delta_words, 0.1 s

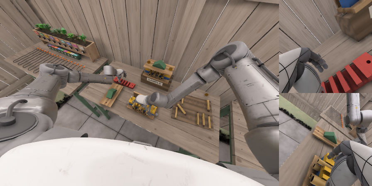R 1 659 315, -2 100 4, -84 -4 54, 73, tips 9 -10 133, 16 112 134, 7 47 80, -11 43 71. L -173 711 644, 2 100 3, -46 4 -89, 68, tips 12 -9 134, 25 -94 135, 7 -93 135, -11 -43 72. Base. Camera 771, 0 83 55, 100 0 0

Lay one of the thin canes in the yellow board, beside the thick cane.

R left 1 up 10 near 1 open 1t500500500i500500500m500500500r500500500 L right 0 tipaway 0 close 1t500500500i500501500m500500500r500500500 B500500500
